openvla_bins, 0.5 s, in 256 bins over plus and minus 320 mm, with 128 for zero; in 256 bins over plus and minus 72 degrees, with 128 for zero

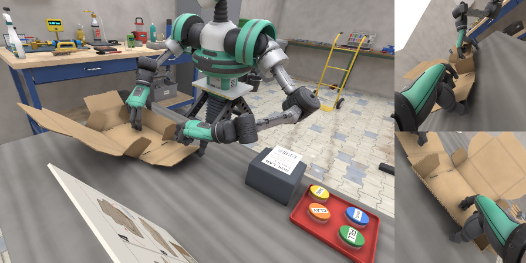R -210 -40 826, 1 82 57, -33 54 -78, 73, tips 15 2 125, 23 91 125, 6 90 124, -10 40 66, -22 39 59. L -36 45 669, -46 65 61, 75 65 -13, 34, tips 16 -13 110, 16 -80 110, 6 -44 74, -10 -40 66, -22 -39 60. Base. Camera 409, 7 -87 -49

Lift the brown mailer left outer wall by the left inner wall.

128 128 128 128 128 128 202 128 128 128 128 128 128 128 129 128 128 128 128 128 128 128 108 97 125 126 129 124 88 128 128 128 128 128 128 128 128 128 128 128 128 128 128 128 128 128 128
